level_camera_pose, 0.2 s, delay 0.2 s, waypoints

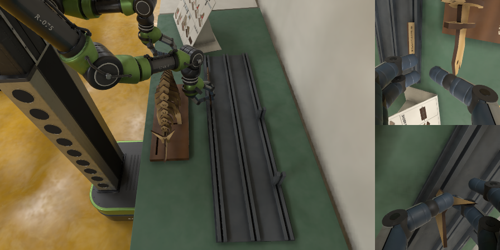R 32 777 706, 47 87 15, 68 -46 57, 6, tips 0 10 135, 12 46 147, -12 21 150. L -128 643 855, 50 87 1, -87 50 0, 13, tips 0 -1 140, 12 -32 147, -12 -29 147. Base. Camera 810, -5 80 59, 100 7 0
R508694427547587515568454557006t500500500i500500500m500500500 L468661464550587501413550500013t500500500i500500500m500500500 B500500500

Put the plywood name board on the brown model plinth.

R508693427546587516567454558000t500507495i500499500m500488497 L469661464550587501413550499013t500499500
